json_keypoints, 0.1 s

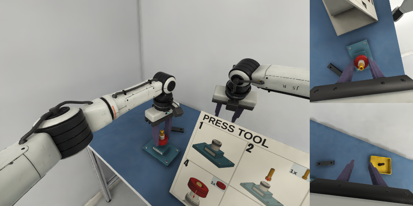R 669 -242 1010, 40 -15 -90, -35 -94 0, 55. L 591 19 933, 0 0 -100, -70 72 0, 49. Base. Camera 159 8 1392, 84 8 -54, 9 -100 0
{"right": {"points": [621.0, -224.2, 1118.1, 682.4, -207.3, 1009.8, 656.5, -277.5, 1009.9]}, "left": {"points": [591.5, 18.9, 1052.6, 567.1, 44.0, 932.7, 615.3, -5.8, 932.5]}, "base": [0.0, 0.0, 0.000]}

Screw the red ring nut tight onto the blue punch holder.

{"right": {"points": [620.9, -224.1, 1118.2, 682.3, -207.2, 1009.8, 656.3, -277.4, 1010.0]}, "left": {"points": [590.9, 18.7, 1052.6, 581.9, 47.5, 932.7, 599.4, -9.4, 932.5]}}
